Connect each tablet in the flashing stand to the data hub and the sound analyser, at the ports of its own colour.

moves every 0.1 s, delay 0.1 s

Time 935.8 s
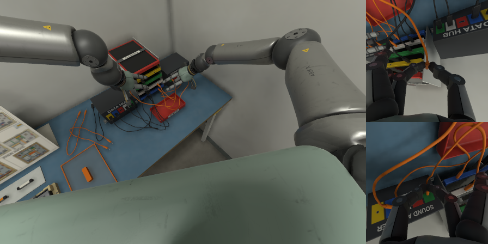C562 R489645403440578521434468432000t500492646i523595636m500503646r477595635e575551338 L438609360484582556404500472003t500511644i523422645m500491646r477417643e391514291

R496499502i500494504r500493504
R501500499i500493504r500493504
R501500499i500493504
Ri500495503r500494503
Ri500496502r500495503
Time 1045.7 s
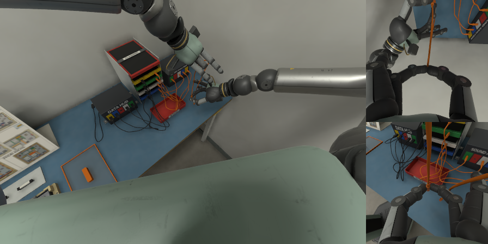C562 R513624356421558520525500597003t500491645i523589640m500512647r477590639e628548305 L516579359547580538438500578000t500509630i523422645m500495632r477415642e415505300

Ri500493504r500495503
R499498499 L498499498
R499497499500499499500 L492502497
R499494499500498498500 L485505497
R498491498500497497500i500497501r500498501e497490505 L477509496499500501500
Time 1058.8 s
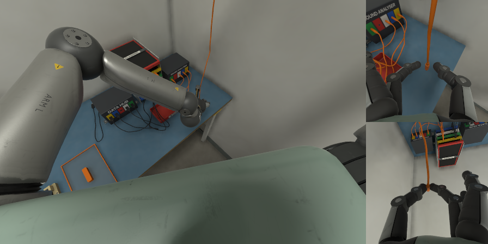C562 R515515372464578551419500442003t500491645i523577645m500512647r477581644e600481295 L521633360522557579596500473024t500522645i523397629m500480646r477397629e446541315

L499499499t500496500m500505500
Lt500496500m500505500
Lt500496500m500505500
Lt500496500m500505500
Lt500496500m500505500
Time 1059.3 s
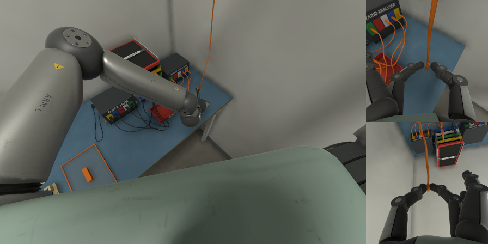C562 R515515372464578551419500442003t500491645i523577645m500512647r477581644e600481295 L521633360523557579596500473011t500516645i523397629m500487646r477397629e446541315

Lt500496500m500505500
Lt500499500m500501500
Lt500495498i500502502m500509496r500502502
Lt500490495i500506505m500517491r500505504
Lt500486493m500522488r500506505
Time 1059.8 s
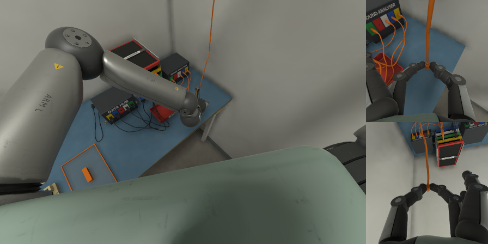C562 R515515372464578551419500442003t500491645i523577645m500512647r477581644e600481295 L521633360523557579596500473006t500514645i523398629m500490647r477397629e446541315

Li500506505r500506505
Lt500487494i500506505r500506505
Li500506505r500506505
Li500507505m500521489r500507505
Li500506504
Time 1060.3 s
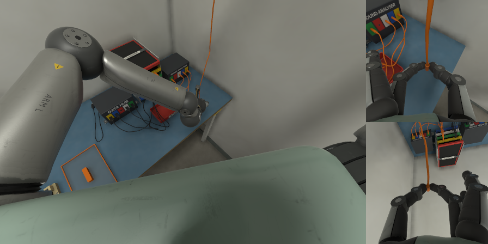C562 R515515372464578551419500442003t500491645i523577645m500512647r477581644e600481295 L521633360523557579596500473003t500512644i523406636m500492646r477406636e446541315

R499500498 L499498498
R501507500 L497493497499500501500i500504502r500503502
R503515503 L494487497497500501500
R506524507 L491480496495500502500i500504502r500503502
R508532510 L488473495493499502500i500505502r500501501
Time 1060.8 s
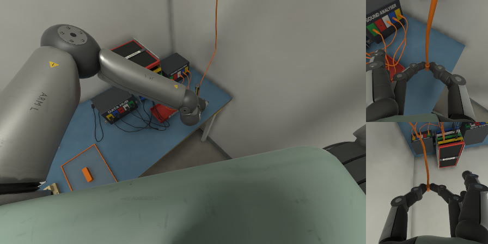C562 R516519373464578551419500442003t500491645i523577645m500512647r477581644e602483296 L520631359522559577596500473003t500512644i523414641m500492646r477412641e444539315

R510540512e513518510 L485467494491498501500
R511546514e513520510 L482463494489497500500i500505502r500499499
R512549514500500499500 L477462495487490494500i500504502r500499499
R512547514 L473465497487481488500
R509539512499500499500 L471472500487472481500
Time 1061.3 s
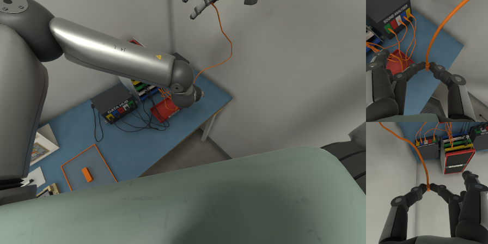C562 R522542381464578551419500442003t500491645i523577645m500512647r477581644e608493301 L511613356518572567598493481003t500512644i523420644m500492646r477415643e431527312

R507529509498500498500 L471481503488466477500e474497494
R505520506498499498500 L473488505490464475500
R504515505498499498500 L475491505493463475500
R504514505498500499500 L475492505493462475500e484498495
R503514504498500499500 L476492506494462475500e486493494
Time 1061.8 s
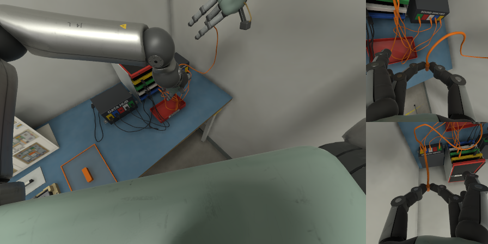C562 R527558387466581548419501441003t500491645i523577645m500512647r477581644e610500306 L496604358512579561578455543003t500512644i523422645m500492646r477416643e418526309

R504514504498500498500 L476492505495462476500e487494494
R503515505498500498500 L476493504495462475500e487493493
R503514505498500498500 L475492506495462475500e485494492
R503514504e494502506 L475492506496462476500e487491492
R503514504498500499500 L475492505496461476500e489493493
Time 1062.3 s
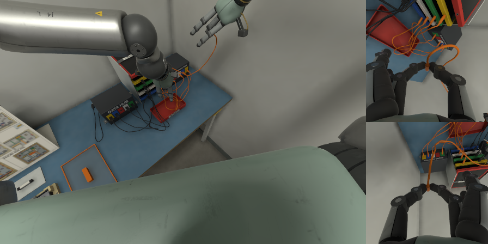C562 R529566390468584544419501441003t500491645i523577645m500512647r477581644e608502309 L483600361506580559505440580003t500512644i523422645m500492646r477416643e410521305

R504513504498500499500 L476492505497461476500e486497493
R503514505498500498500e496509510 L476493505498462476500e488494492
R503515505498500498500e496513512 L476492505498462476500e488495492
R502516505e496512511 L477492503498462477500e491492492
R499518506499499499500 L480492500499461477500e493492493
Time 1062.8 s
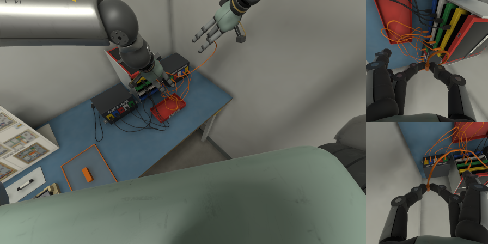C562 R531575393471586541419501441003t500491645i523577645m500512647r477581644e607505313 L470596365500582558427461556003t500512644i523422645m500492646r477416643e403518300

R490526506499497499500 L490489493500463477500e498486493
R481535506500496500500 L502488483500468478500e503483494
R472539506502496502500 L516489474499480485500e513476496
R466540506503495503500 L528491467499491492500e520478500
R463540505504494503500 L537492464500499496500e527476500
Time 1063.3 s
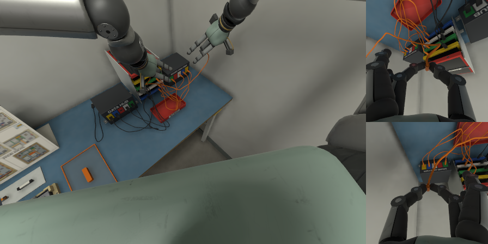C562 R524592397469587539422500437003t500491645i523577645m500512647r477581644e602512320 L468591359498583556400496502003t500512644i523422645m500492646r477416643e404508296

R463540505504494503500 L538494465500504498500e530475499
R467538504503495503500 L532497469500505500500e526483501
R473536504503497502500 L524501476500504500500e520494504
R479534504503498501500 L517505482500503500500
R484531504502498501500 L512506488500502500500
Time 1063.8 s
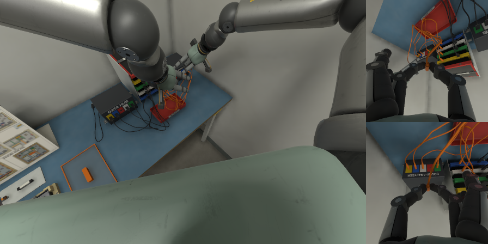C562 R506614401461583540428500430003t500491645i523577645m500512647r477581644e590524330 L485589343502582557400499505003t500512644i523422645m500492646r477416643e418498297

R488530504 L508509491
R490530504501499501500 L506510492500501499500
R492530504e490528507 L503512494
R494530503e490528506 L501513497500501500500
R495530503 L500513498
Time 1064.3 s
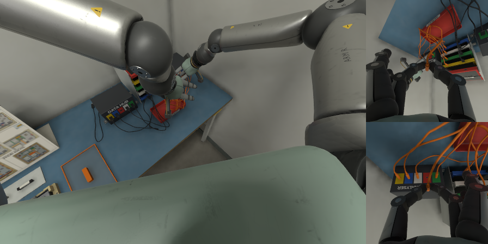C562 R499631403459581541430500429003t500491645i523577645m500512647r477581644e583536335 L490595339504582557400500508003t500512644i523422645m500492646r477416643e424500300

R495528504 L499512499
R496522503 L499510499
R497515501 L499507499
R499507500 L500503498
hold
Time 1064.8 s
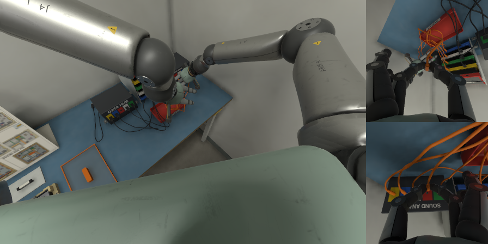C562 R497645405459581541430500429003t500491645i523577645m500512647r477581644e579546336 L491601339504582556400500508003t500512644i523422645m500492646r477416643e425504302

hold
hold
hold
L499499499
R500499499
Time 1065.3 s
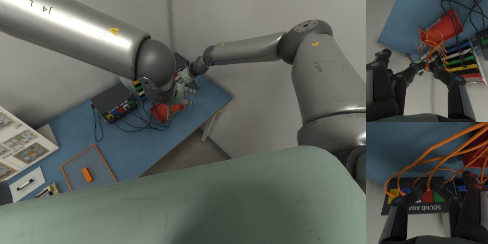C562 R497646406459581541430500429003t500491645i523577645m500512647r477581644e578546336 L491601339504582556400500508003t500512644i523422645m500492646r477416643e425504302

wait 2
R499497501501499501500
R498496504502499502500
R498497504503500503500
R497497503503500503500
R497498503502500502500
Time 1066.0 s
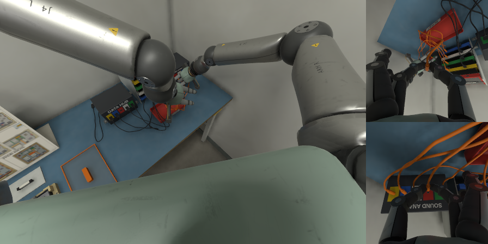C562 R497645407456579543430500428003t500491645i523577645m500512647r477581644e579547336 L491601339505582556400500508003t500512644i523422645m500492646r477416643e425504302

R497499503
R496500502
R495500502
R495500502
R496500502
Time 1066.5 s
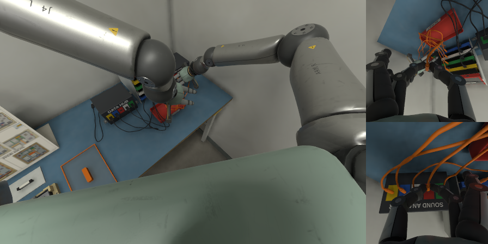C562 R495645409455578544430500428003t500491645i523577645m500512647r477581644e578548336 L491601339504582556400500508003t500512644i523422645m500492646r477416643e425504302

R497499502
R497498502
hold
R498499501
hold
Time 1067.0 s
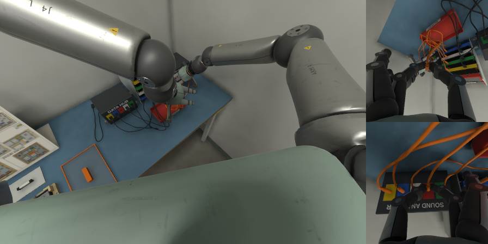C562 R493645411455578544430500428003t500492645i523577645m500512647r477581644e576549337 L491601339504582556400500508003t500512644i523422645m500492646r477416643e425504302

hold
R497498500
R496497501
R496497502
R496497502
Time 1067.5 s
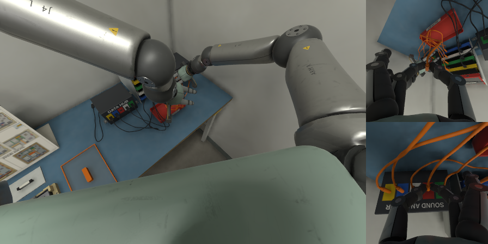C562 R493645411455578544430500428003t500492645i523577645m500512647r477581644e575549337 L491601339504582556400500508003t500512644i523422645m500492646r477416643e425504302

hold
hold
R498499501t500515492m500474487r500499500
R499500501t500512495m500480491
Rt500504498m500493497
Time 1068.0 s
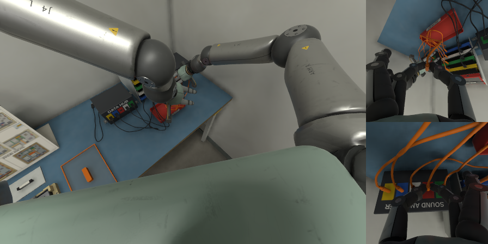C562 R492645412455578544430500428002t500492645i523577645m500512647r477581644e574549337 L491601339504582556400500508003t500512644i523422645m500492646r477416643e425504303

Rt500499500m500501500r500501500
hold
Rt500499500
R499499499t500499500m500500499
Rt500497500m500502500
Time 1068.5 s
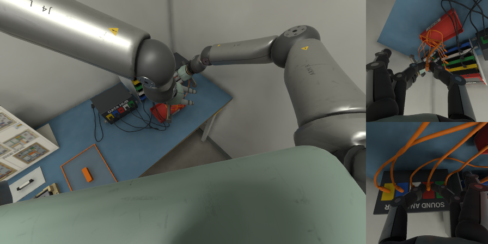C562 R492645412455578544430500428006t500490645i523577645m500514647r477581644e574549337 L491601339504583556400500508003t500512644i523422645m500492646r477416643e425504302

Rt500496500m500503500
Rm500503500
Rt500498500m500503500
Rm500503500
R501496498t500499500m500503500
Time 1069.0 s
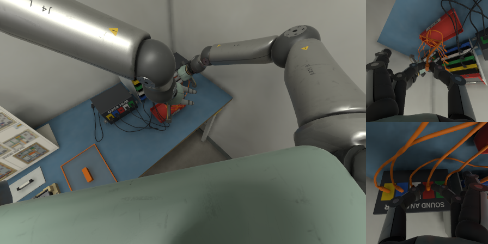C562 R492645412455578544430500428011t500487645i523577645m500516646r477581644e575549337 L491601339504582556400500508003t500512644i523422645m500492646r477416643e425504302

R502493496t500501500i500525484m500500501r500521485
R504492493499500499500t500505500m500496500
R507493489498500498500m500495500
R510494487498500498500t500505500m500494500e507491499
R511497486498500498500t500505500i500503497m500495500e507492499
